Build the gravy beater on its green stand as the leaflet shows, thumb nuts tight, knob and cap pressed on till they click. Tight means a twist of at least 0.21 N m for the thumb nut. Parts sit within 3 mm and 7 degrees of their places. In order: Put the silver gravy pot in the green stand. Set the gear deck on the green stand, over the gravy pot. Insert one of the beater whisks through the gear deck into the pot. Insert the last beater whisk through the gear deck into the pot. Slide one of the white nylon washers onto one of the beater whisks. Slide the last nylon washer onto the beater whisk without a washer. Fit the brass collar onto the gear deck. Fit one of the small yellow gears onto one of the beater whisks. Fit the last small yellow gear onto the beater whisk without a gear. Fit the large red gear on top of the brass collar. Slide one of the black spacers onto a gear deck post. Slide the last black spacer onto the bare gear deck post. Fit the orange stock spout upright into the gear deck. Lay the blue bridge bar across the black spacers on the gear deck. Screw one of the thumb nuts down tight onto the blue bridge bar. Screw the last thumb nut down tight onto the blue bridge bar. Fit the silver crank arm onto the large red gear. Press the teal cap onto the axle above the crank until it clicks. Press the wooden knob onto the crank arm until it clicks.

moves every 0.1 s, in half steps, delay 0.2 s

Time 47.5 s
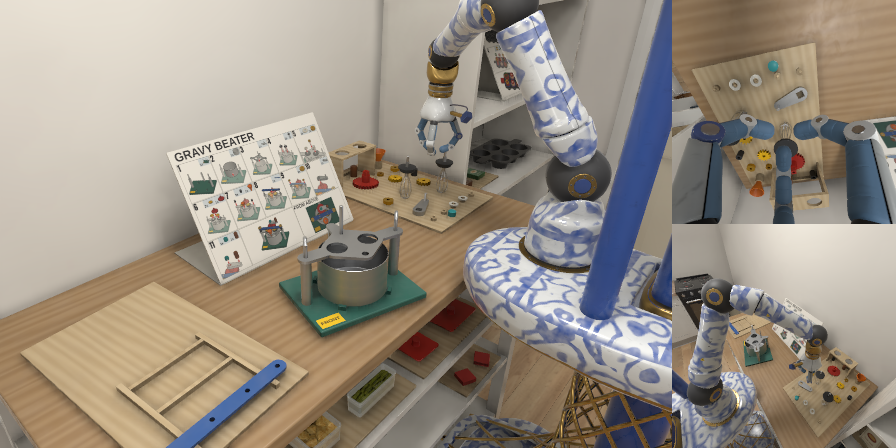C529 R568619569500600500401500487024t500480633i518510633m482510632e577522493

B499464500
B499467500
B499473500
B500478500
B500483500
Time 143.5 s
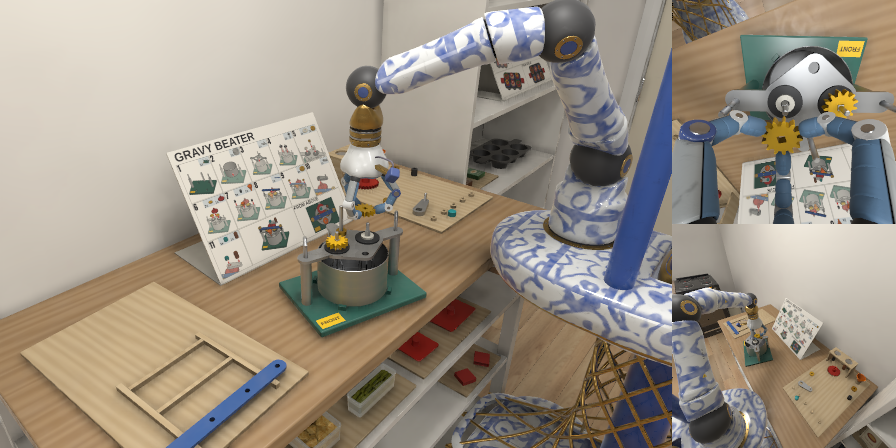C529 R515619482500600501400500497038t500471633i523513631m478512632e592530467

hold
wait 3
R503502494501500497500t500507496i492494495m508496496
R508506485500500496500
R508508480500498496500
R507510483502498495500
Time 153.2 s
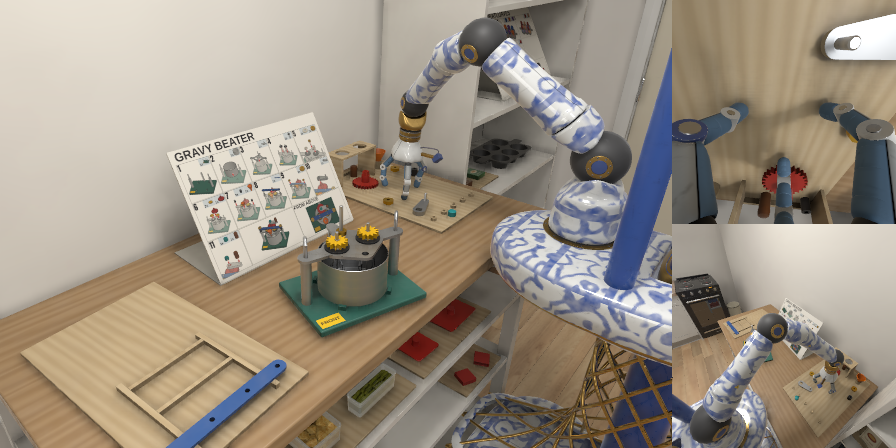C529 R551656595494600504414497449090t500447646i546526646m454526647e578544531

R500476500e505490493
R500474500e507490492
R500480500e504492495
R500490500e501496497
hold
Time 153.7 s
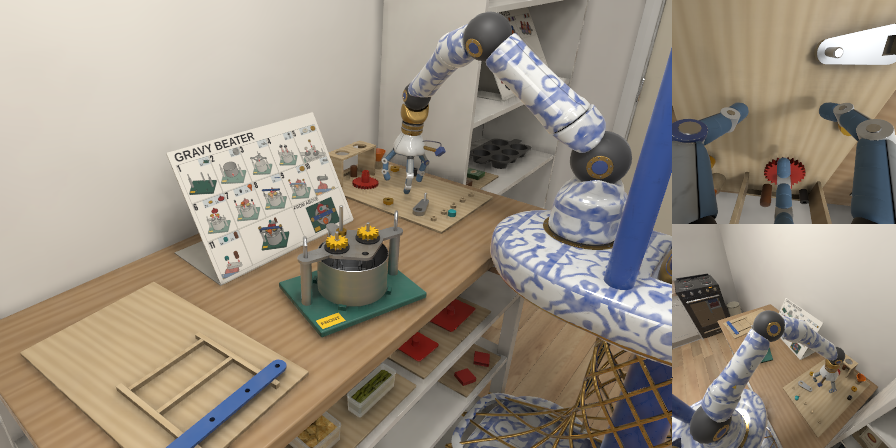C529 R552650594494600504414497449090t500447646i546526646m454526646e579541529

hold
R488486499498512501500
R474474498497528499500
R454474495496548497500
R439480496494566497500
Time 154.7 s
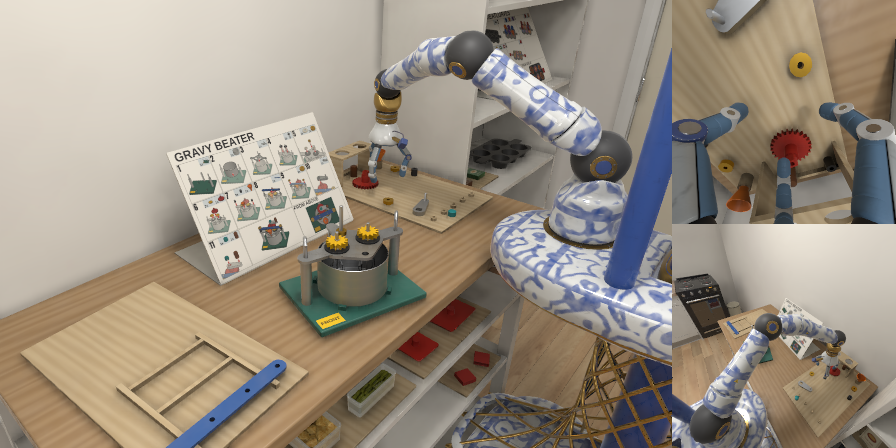C529 R535643593500600501401500511090t500447646i546526646m454526646e570550525

R497504499
hold
hold
hold
R502518499
R504536498
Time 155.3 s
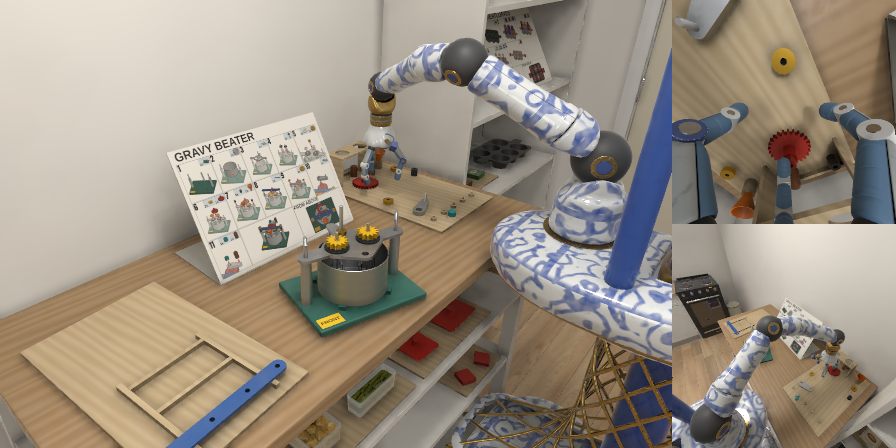C529 R532645593500600500402500519090t500447646i546526646m454526646e568553525

R504538498
R504530498
R503520501
R500510500
R500508500
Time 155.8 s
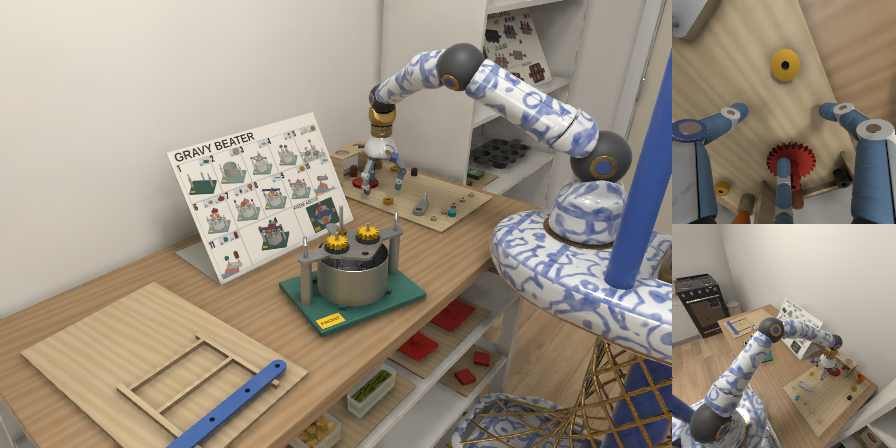C529 R533653592500600500402500519090t500447646i546526646m454526646e567556526

R500508500
R500506500
hold
Rm500501501
hold
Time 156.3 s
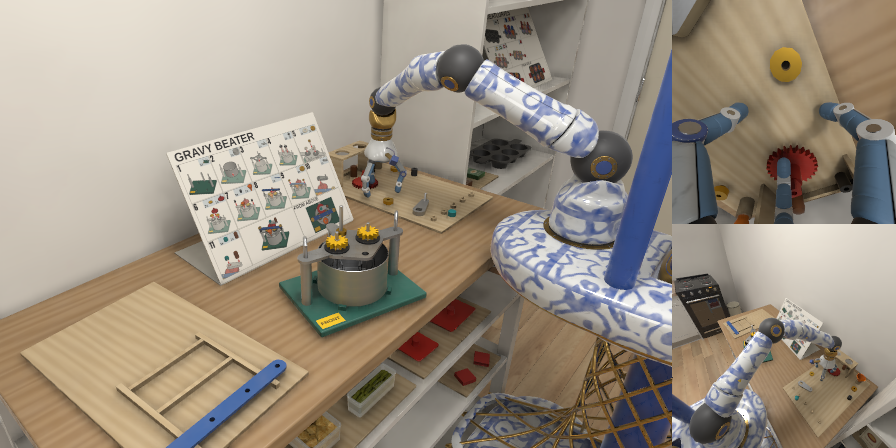C529 R533654593500600501402500519090t500447646i546526646m454526646e566557526

hold
R503504496
R508506494m499501501
R513506486
R519506481
R521504480m502497501
R521504480m504495501
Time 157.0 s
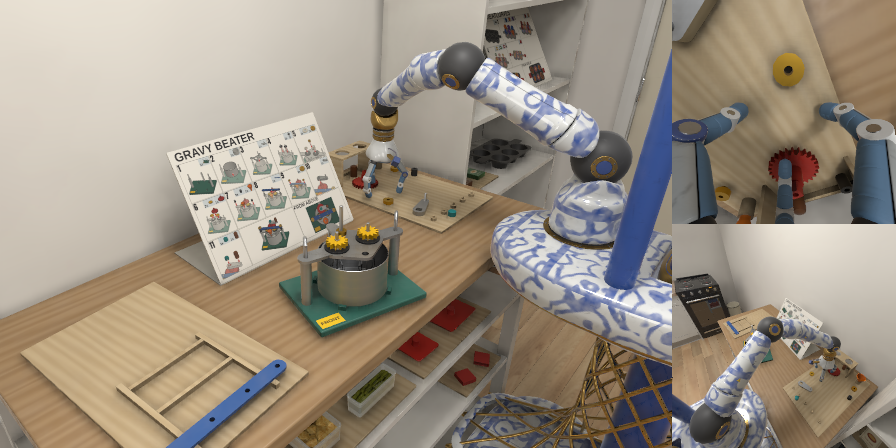C529 R535654591499600502402499519092t500447646i546526646m452530646e567555525

R518502483m505495501e502494490
R510496490m502498500e500496491
R505488493m501500499
R502480499
R503476501
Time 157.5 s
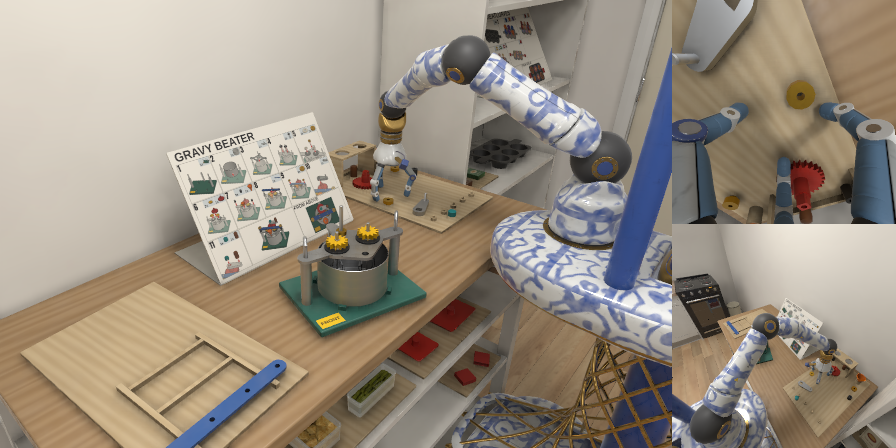C529 R539655587500600501402500519090t500447646i546526646m454526647e568551521

R502476499
R500482500
hold
R500498500
hold
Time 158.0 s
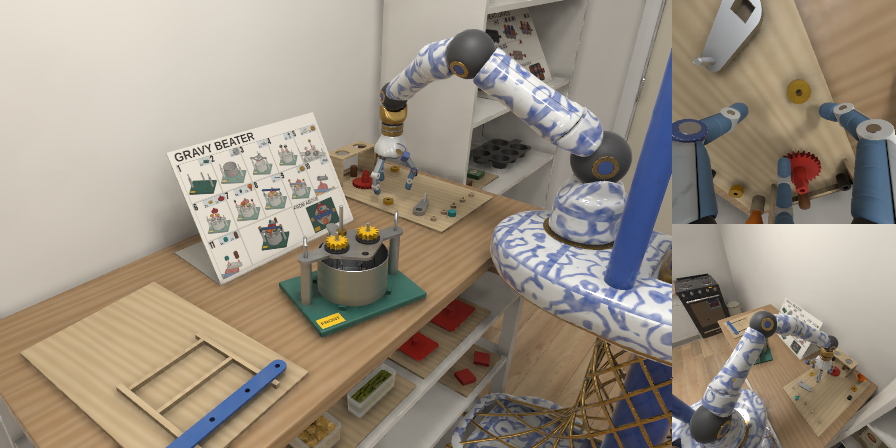C529 R540649587500600500402500519090t500447646i546526646m455526646e570548520

hold
hold
R500488509500488500500
R503476519501472502500
R507476530503452505500
R508482541505436504500e520490530
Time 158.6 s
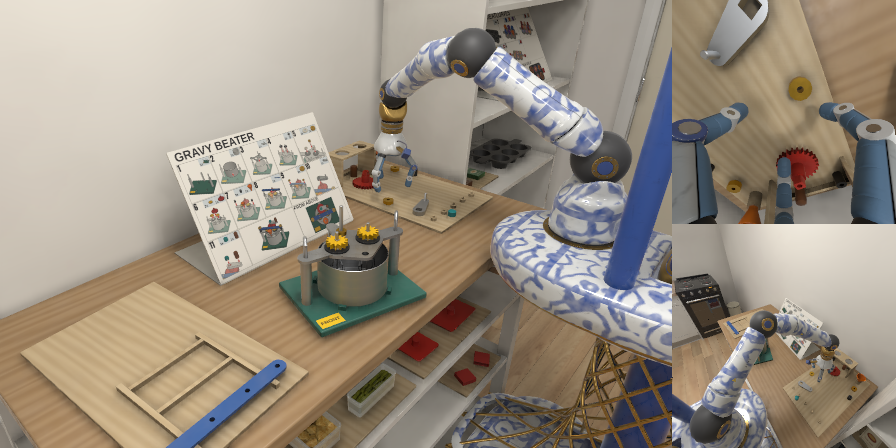C529 R540647588500600500401500512090t500447646i546526646m455526646e570548521

R507490544506432503500e518496534
R507496539506436503500e518496534
R506502528505454504500e513500525
R503510514504476503500
R500510504503488501500
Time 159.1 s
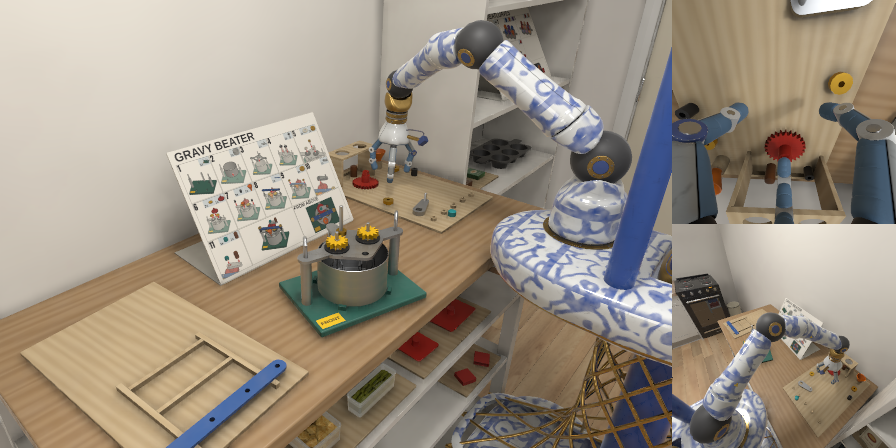C529 R542644598495600503410497456090t500447646i546526646m455526646e575545529

R502504504500496500500
hold
hold
hold
R500520500
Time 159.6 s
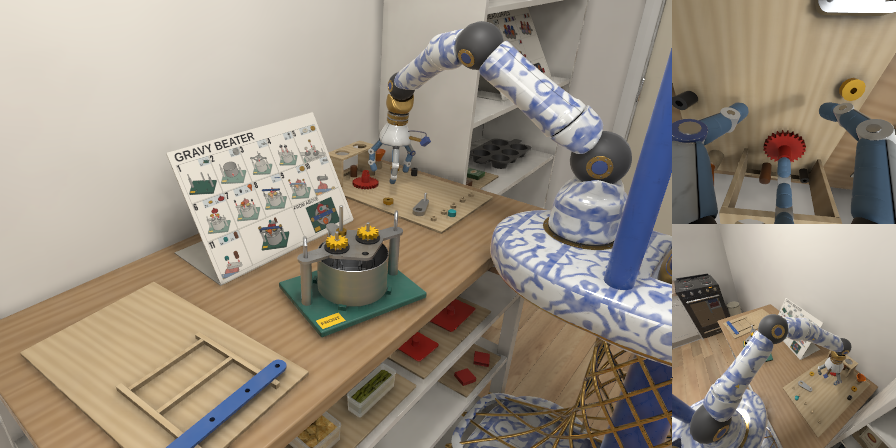C529 R542646600494600503414496449090t500447646i546526646m455526646e576546531

R500538500
R498540501
R500532500
R500520500
R500510500
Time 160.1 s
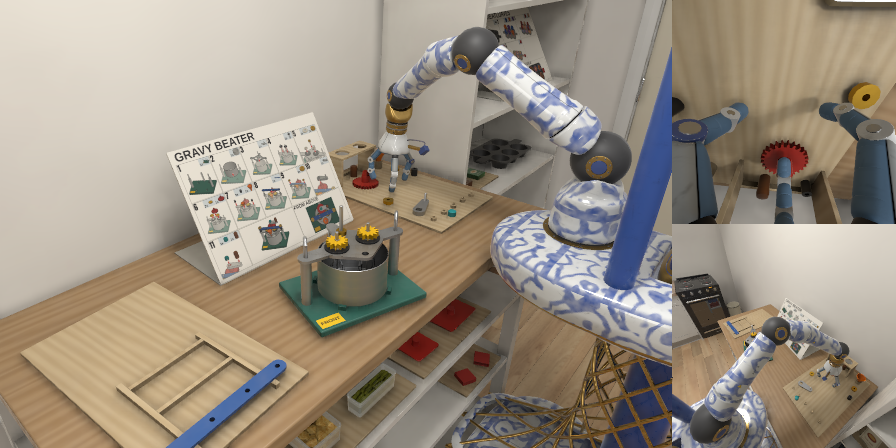C529 R542653600494600503414496449090t500447646i546526646m455526646e575549533

R500508500
R500508500
R500508500m499500500
hold
Rm499500501
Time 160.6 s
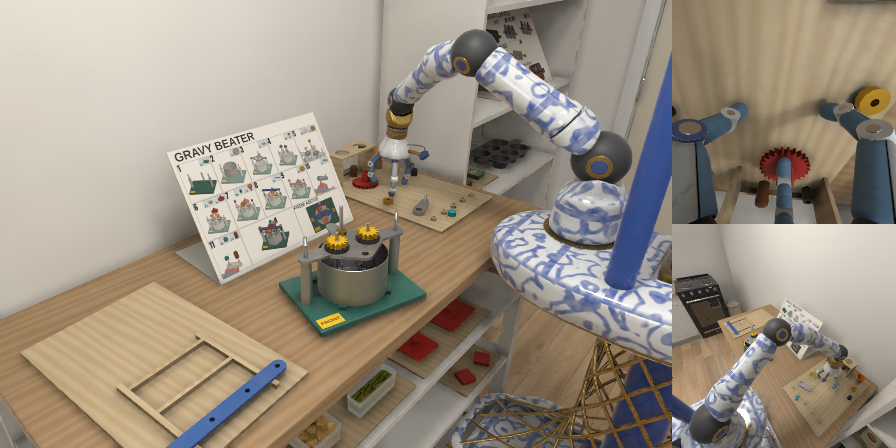C529 R542655600493600504414496449090t500447646i546526646m455527646e574550534

hold
hold
R504506498
R509508495
R518508491
R525506487
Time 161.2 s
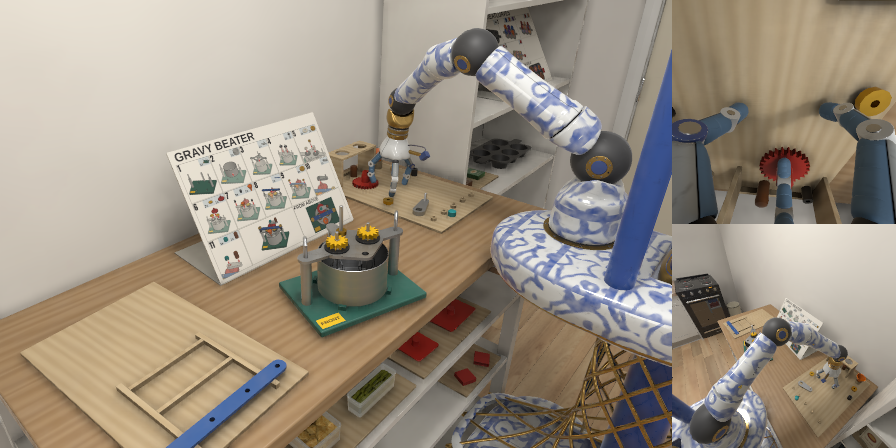C529 R542656600492600504414496449091t500447646i546526646m453527646e575550534

R530506484m504497501
R530506484m506496501
R526504486m508495501
R519502490m509494501
R511494494m509494501
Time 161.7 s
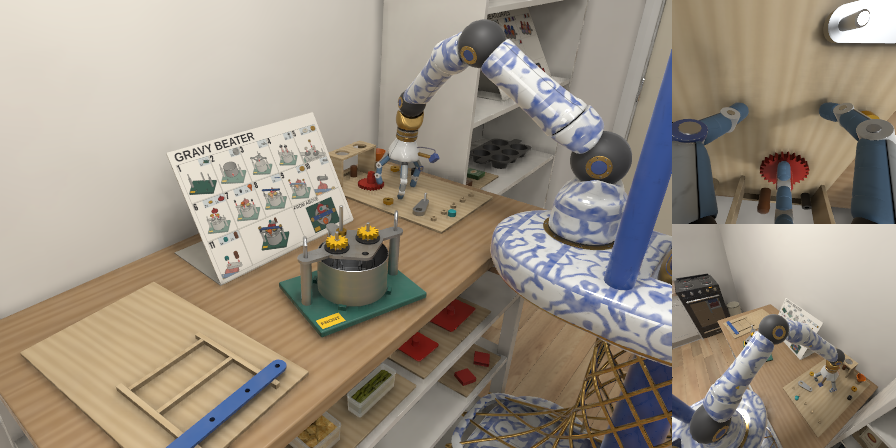C529 R548656596492600504414495449094t500447646i546526646m448530646e577545532

R505486497m509495501
R500478500m503498500e496496488
R500474500m498502499
R500482500
R501492502
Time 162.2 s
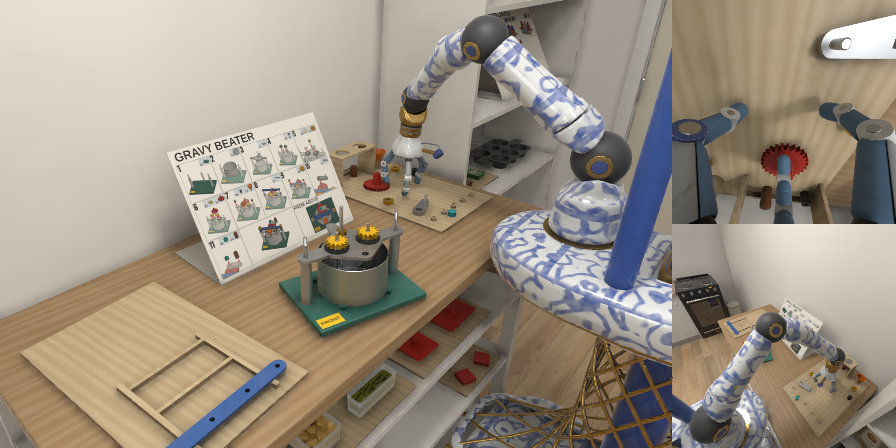C529 R550652595493600504414496449087t500447646i546526646m458524647e578543530

Rm498501500
hold
hold
Rt500506500i495497500m505497500
Rt500511497i490494497m510494496
Rt500512495i489494495m510494495
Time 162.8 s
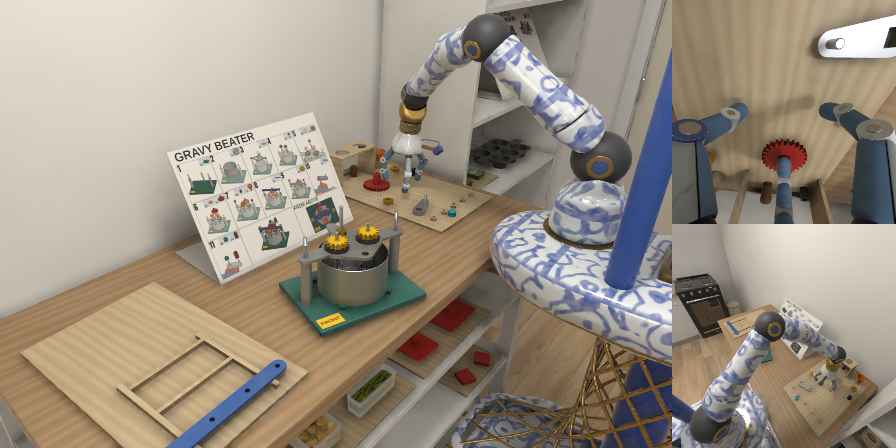C529 R550650595494600503414496449089t500447646i546526646m454526647e579542530

Rt500511492i490494491m510494491
Rt500512490i489494489m511494489
Rt500512492i490495492m510494492
Rt500505499i499499501m502499501
Rt500494504i501500498m499500498
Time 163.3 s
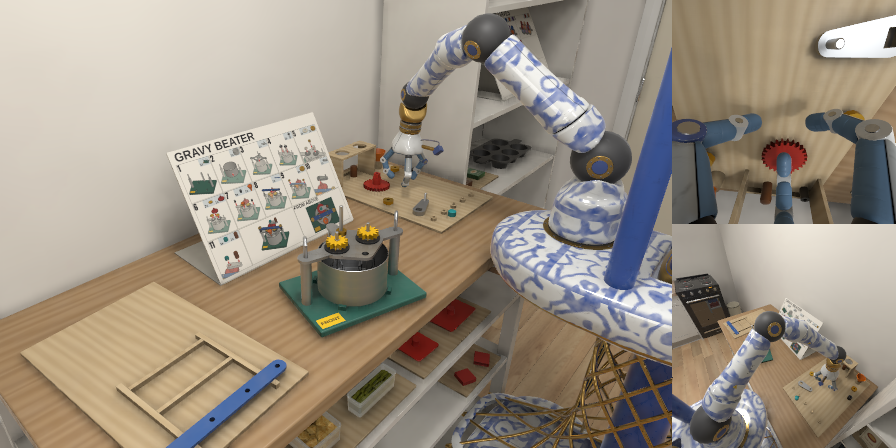C529 R550650595494600503414496449050t500467636i528516635m472516635e579542530

Rt500496500i499499498m501500498
Rt500500496i498499497m501499497
Rt500506495i497499499m503499499
hold
Rt500503499m502499500
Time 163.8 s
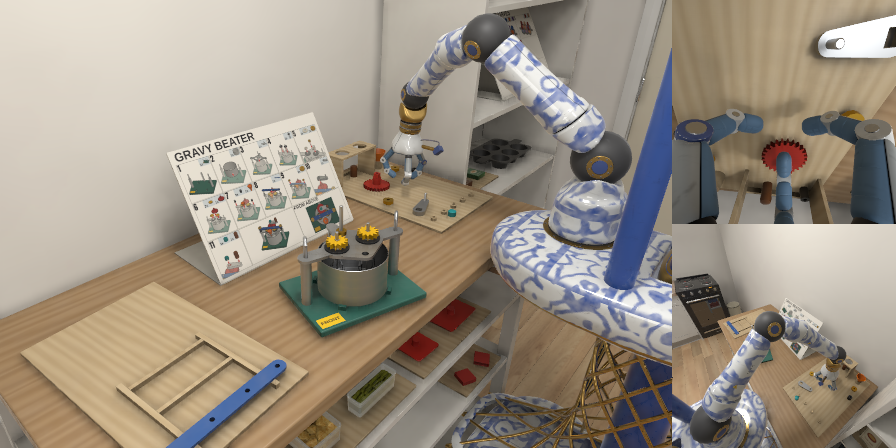C529 R550650595494600503414496449045t500468634i526515633m474515633e579542530

hold
Rt500501500
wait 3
R488486507499520498500
R474474514497542499500
R458474523495566498500
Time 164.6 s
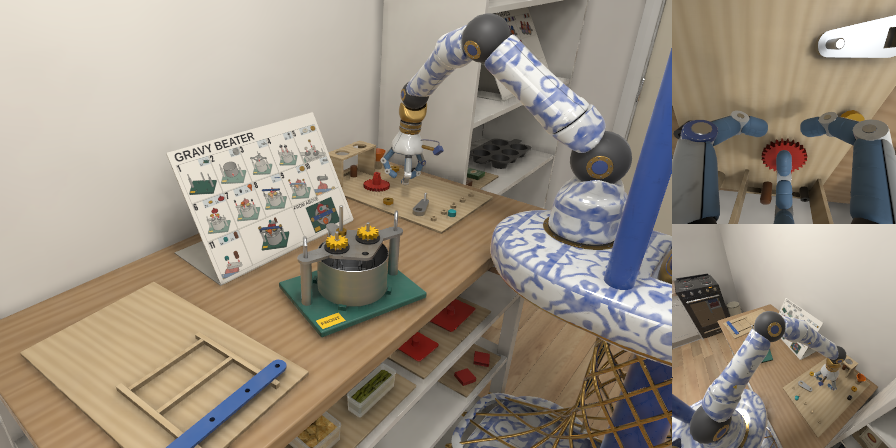C529 R550650595494600503413496451040t500472632i524514633m476514633e579542530

R445480529492588498500
R441488534494594497500
R444494530496588497500e466568521
R461502521497564499500e477554517
R477510512497538499500
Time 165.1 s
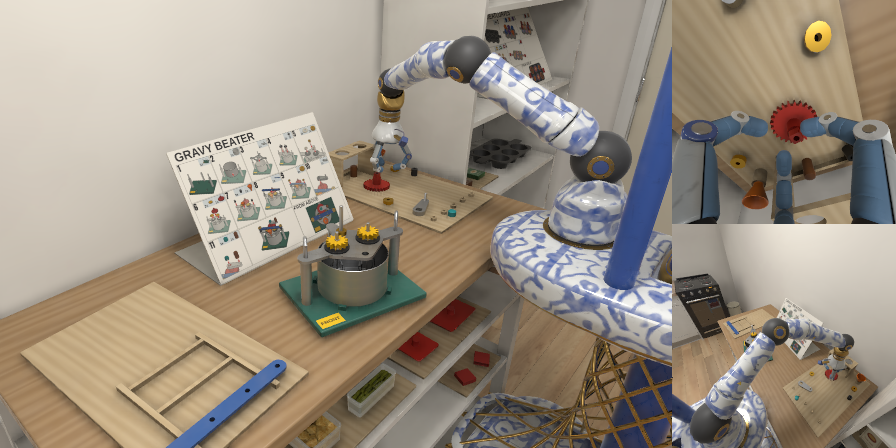C529 R537644603499600501402499522040t500472632i524514633m476514633e571553531

R490510507500520500500
R496504505
R498500501501502502500
hold
hold
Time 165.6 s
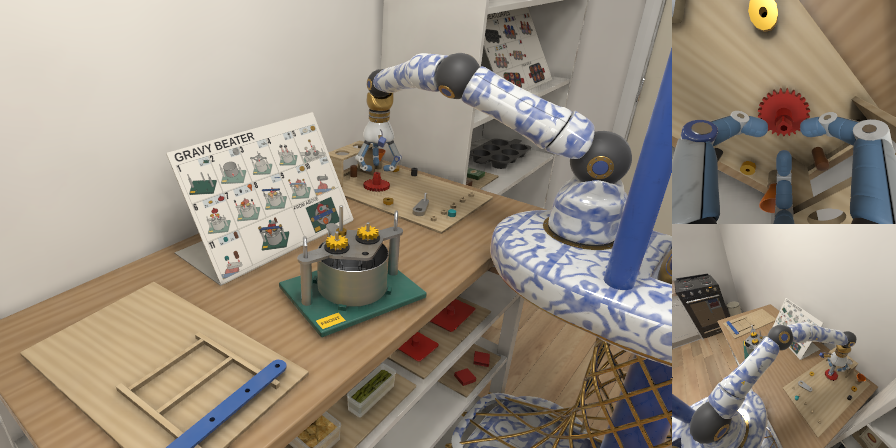C529 R532646605500600500412500547040t500472632i524514633m476514633e568562535

hold
R500516500
R500532500
R500536500
R502534499
R502532499
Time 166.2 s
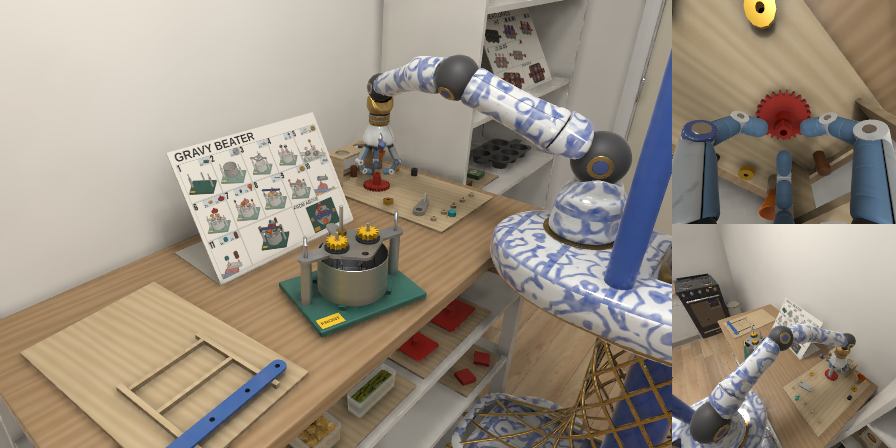C529 R532649605500600500412500548040t500472632i524514633m476514633e567564535

R500526500
R500514500
hold
R500500500
hold
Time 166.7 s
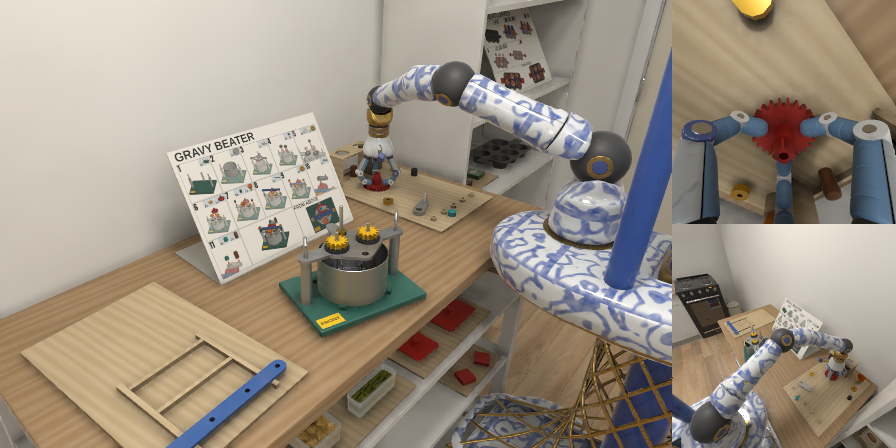C529 R532657605500600500412500548040t500472632i524514633m476514633e566567536

Rt500503500i498498500m502498500
Rt500505500i496497500m504497500
Ri496497500m504498500
Rt500503500i496498500m505498500
Rt500503500i496498500m505498500
Rt500503500i496498500m504497500
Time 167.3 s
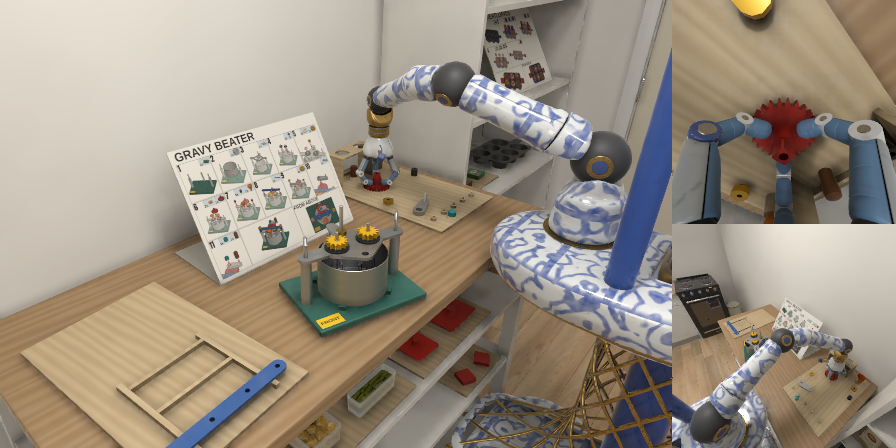C529 R532657605500600500412500548031t500477632i520512633m480512633e566567536

Rt500503500i496498500m504497500
Rt500504500i496497500m504497500
Rt500504500i495497500m501500500
Rt500501499i497498498m503498498
Rt500503497i494497495m507496495
Rt500504496i493496494m509495494
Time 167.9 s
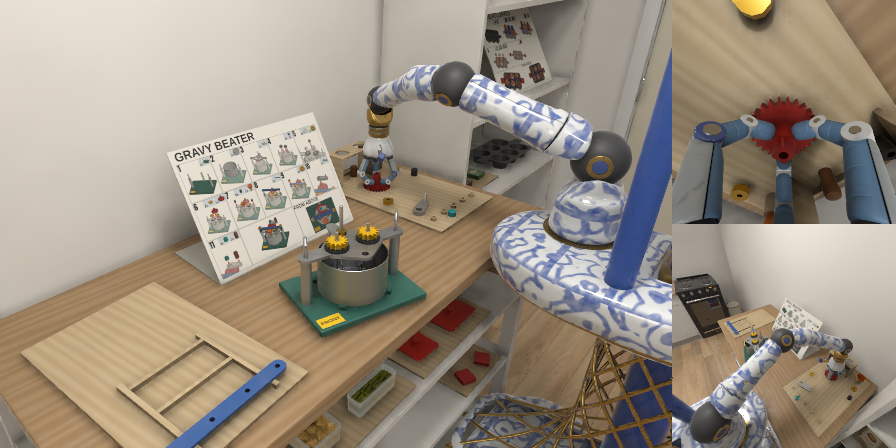C529 R532657605500600500412500548021t500481633i516509634m485509634e566567536

Rm508496495
hold
hold
R500478500
R499458494500498500500
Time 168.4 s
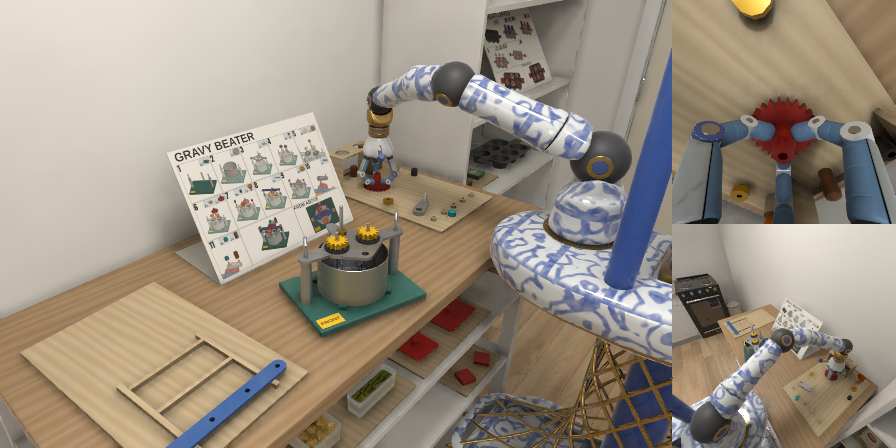C529 R532657605500600500412500548019t500481632i515508632m485508632e566567536

R493452470500492500500
R484454445500484500500
R476456422499478498500t500505497i492496495m509496494e495454435
R473458408499474498500t500506497i491495494m510495494e495456426
R471460402499472498500m510495493
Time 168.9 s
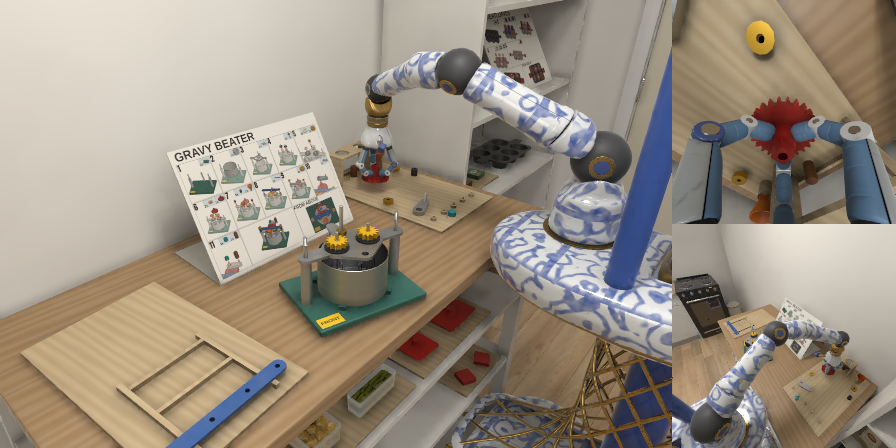C529 R530646597499600500408499540019t500481632i515508632m485508632e567559530

R472460401499472498500
R472460401499472498500t500507496
R471462402500472500500
R470462401500472500500
R472462401499472498500e516474444
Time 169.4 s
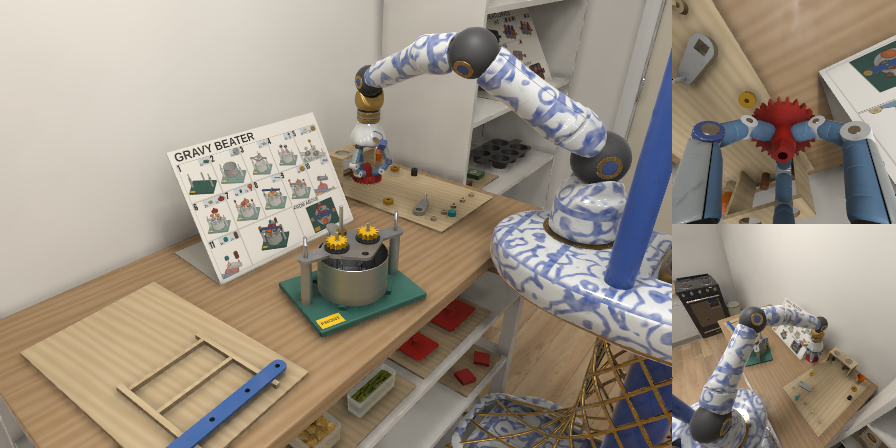C529 R522635570500600501401499514019t500481632i515508632m486508632e568546510

R472462401499472498500e515480447
R470460401497472499500e518480452
R472462404499472498500
R471462402499472498500
R471462400500472500500
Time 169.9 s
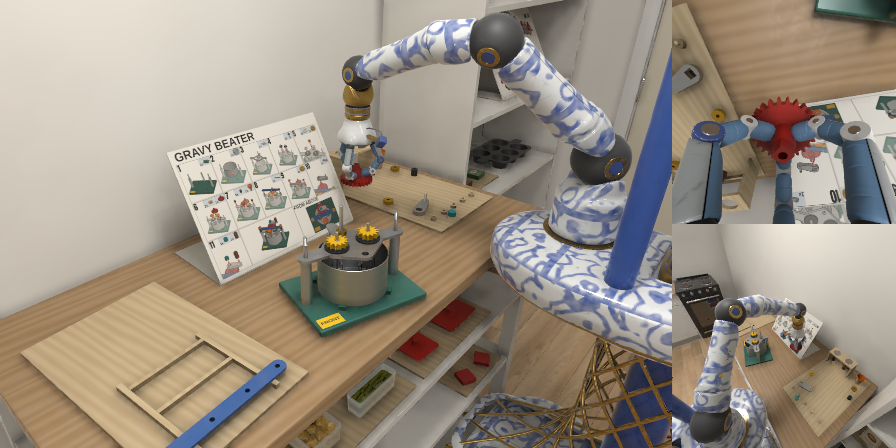C529 R513625542500600500401500487019t500481632i515508632m486508632e574538495

R472462401498472501500
R471462402498472501500
R471464402499472498500e505504468
R471464400499472498500e500508466
R471464400500470500500e498508471
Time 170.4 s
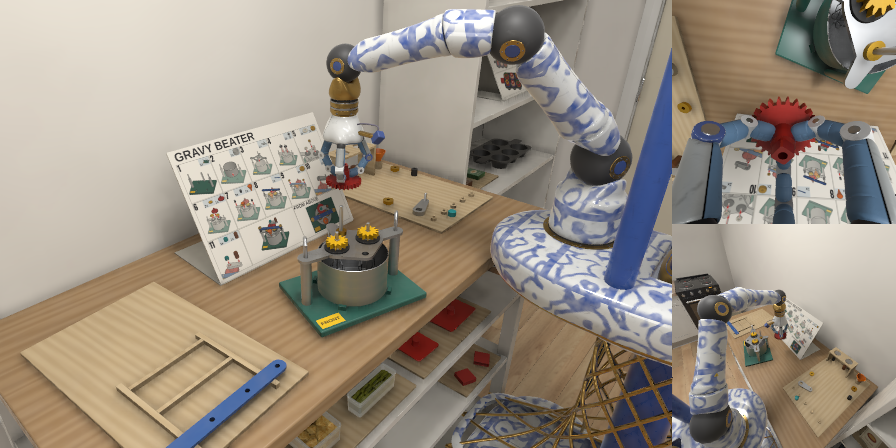C529 R505614515500600500408500461019t500481632i515508632m486508632e579534485

R472468406498472501500e497512477
R474474414498476501500e491516480
R480486438500482500500
R488496461498488501500i490495493m509495494
R495500482
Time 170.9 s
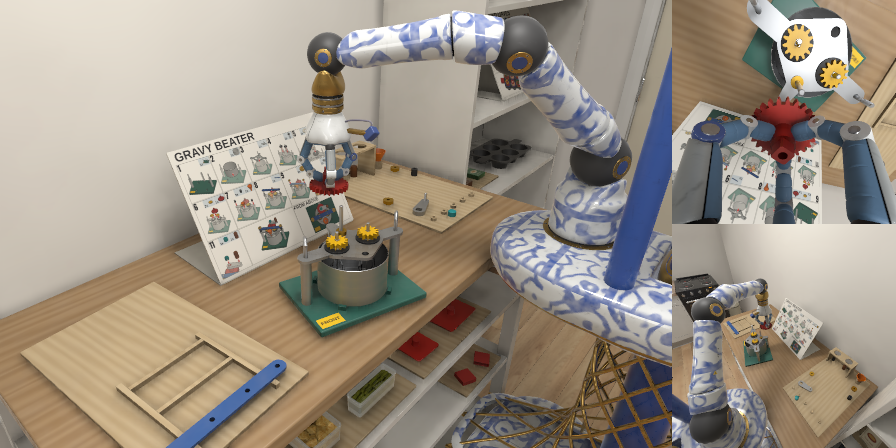C529 R497606489500600501421500438019t500481632i515508632m486508632e578538477

R498498492500498500500
hold
R500500500
R501500502498500501500
hold
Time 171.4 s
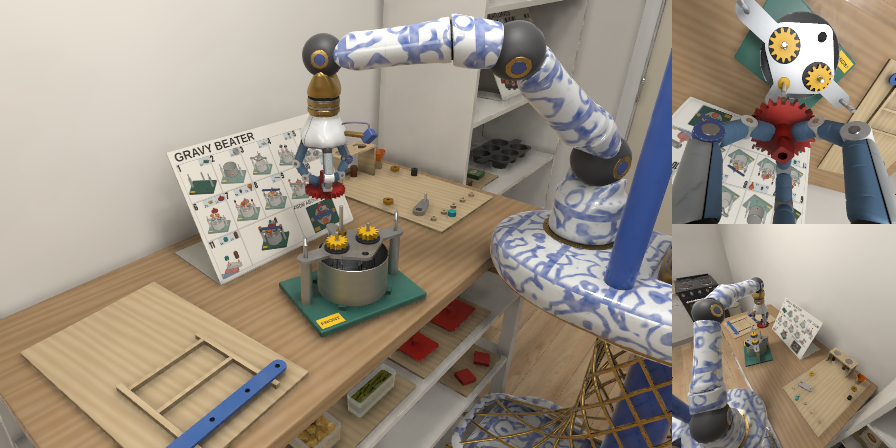C529 R496606485500600501424500435019t500481632i515508632m486508632e577539475

hold
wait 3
R508502498
R517508493501500497500
R526512489501498497500
R529516487501496497500
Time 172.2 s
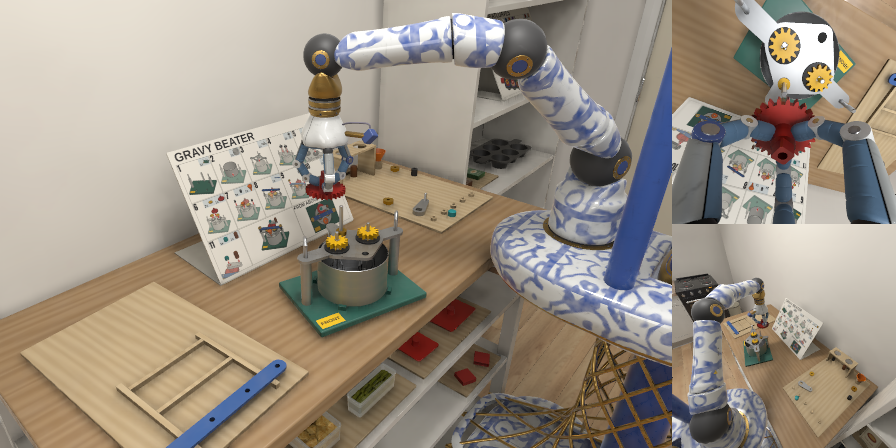C529 R497606485500600500424500435019t500481632i515508632m486508632e578538475

R528514489
R521512493501498497500
R512510496
R502508499
R500506500
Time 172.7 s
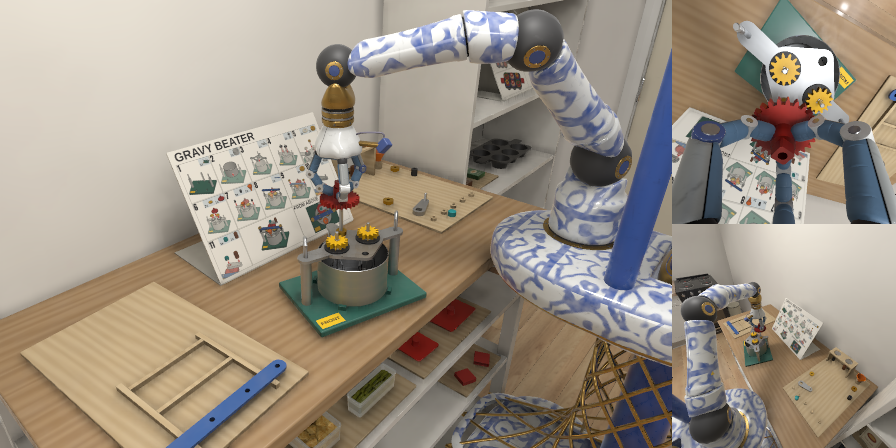C529 R504610483502600501425502434019t500481632i515508632m486508632e583535473

R500504500
R500506500
R500506500
R500506500
R500504500
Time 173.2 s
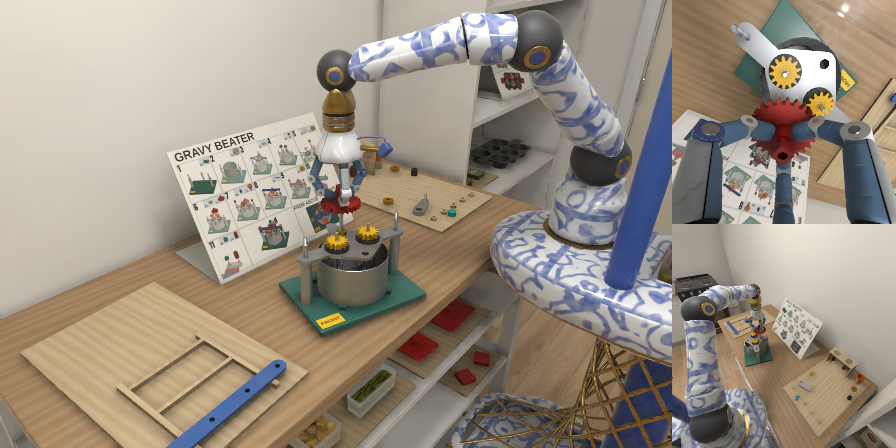C529 R504612482502600501425502434019t500481632i515508632m486508632e582535473

R500502500
hold
hold
R500522500
R500544500
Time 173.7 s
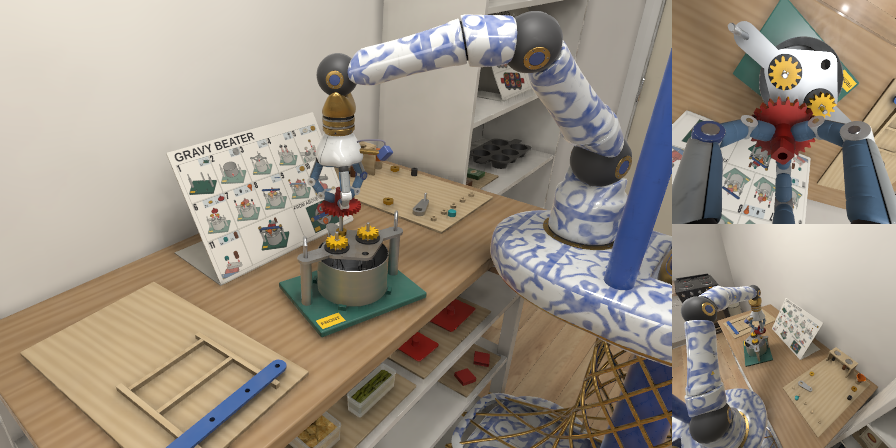C529 R504614482503600501425502434019t500481632i515508632m486508632e582535473

R500546500
R501536502i490494493m508495495e492510489
R501524502
R500514500
hold
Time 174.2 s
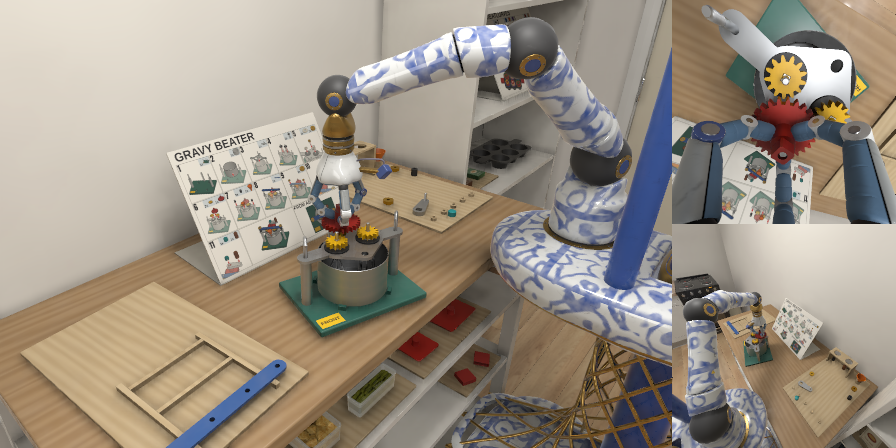C529 R504624482503600501425502434019t500481632i515508632m486507632e580538471

R500502500
hold
hold
R501504502
R501508502
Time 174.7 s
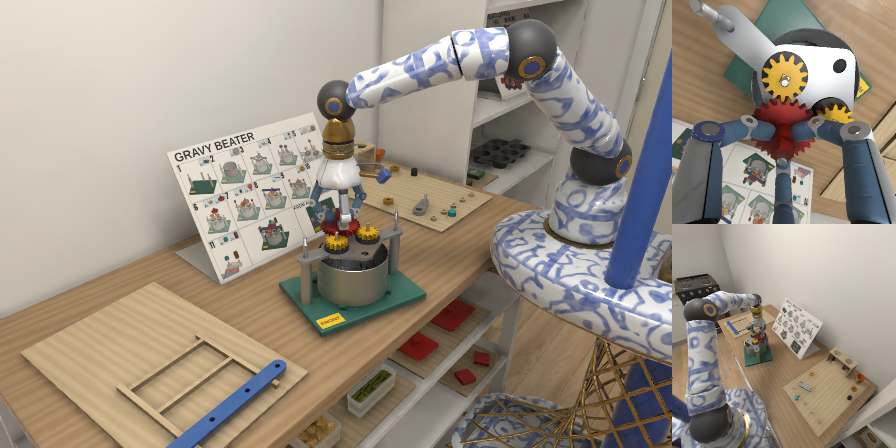C529 R504625482502600501425502434019t500481632i515508632m486507632e580538471

hold
R500500500
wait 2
R500500500t500504498i495497497m505498498
R500502500t500500499i499500500m501500500
R500500500t500499500i501500500m499500500
R500496500t500498500i501501500m499501500
R500480500t500498500i502501500m498501500
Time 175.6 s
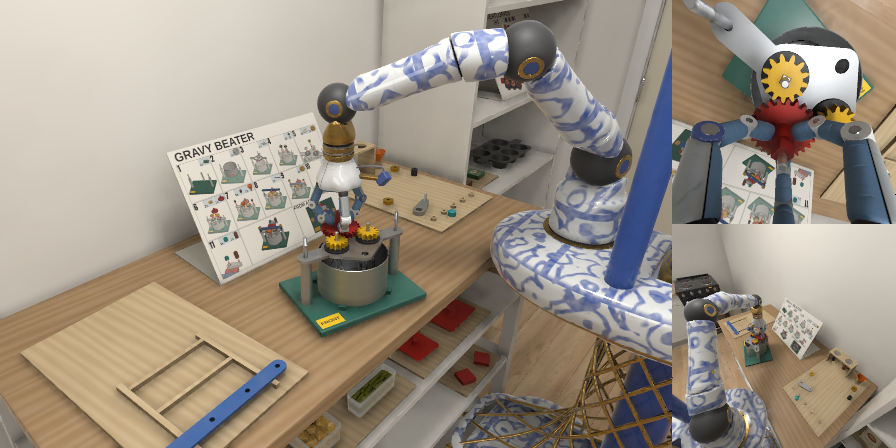C529 R504626482502600501425502434020t500480632i516508632m485508632e579539471

R503460501t500497500i502501500m498501500
R503450501t500496500i505503500m495503500
R502448504500502500500t500497500m495503500
R512456518500504500500m496503500
R529466537500506500500
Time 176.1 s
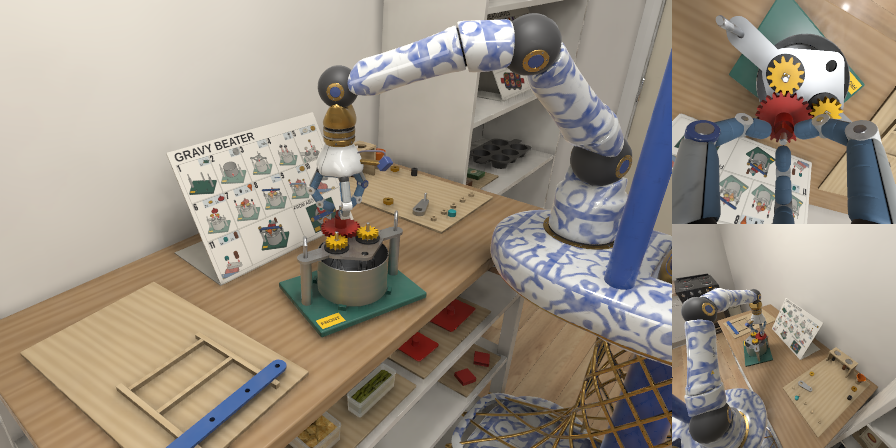C529 R504617482502600501425502434030t500475632i520511632m481510632e581536472

R548488560500512500500
R559510577500516500500e535468520
R564520586500516500500e534472521
R562522587502516499500
R560524586502516499500
